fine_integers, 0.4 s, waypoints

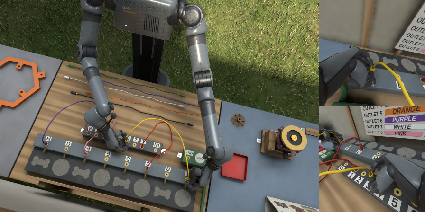R 620 58 51, -26 63 -73, 96 27 -11, 1, tips 17 33 108, 25 57 109, 6 45 64, -14 43 57. L 730 384 69, 14 -71 -69, -93 -32 14, 1, tips 16 -33 107, 25 -56 110, 6 -45 63, -14 -43 56. Base. Camera 877 175 1236, -38 0 -92, -22 97 9
62040,5754,5089,-15191,-19085,-4692,119,1660,3332,10764,2485,5711,10901,560,4490,6357,-1360,4339,5670,73020,38357,6881,20536,-13695,7401,102,1575,-3314,10708,2475,-5622,10967,560,-4509,6313,-1359,-4318,5643,0,0,0

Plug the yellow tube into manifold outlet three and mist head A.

62043,5700,3966,-15223,-19036,-4592,0,2124,5121,9873,2385,3955,9652,560,4488,6367,-1346,4295,5623,73018,38345,5605,20538,-13668,7315,0,2082,-5214,9717,2326,-3827,9706,560,-4517,6314,-1351,-4326,5644,0,-1,0
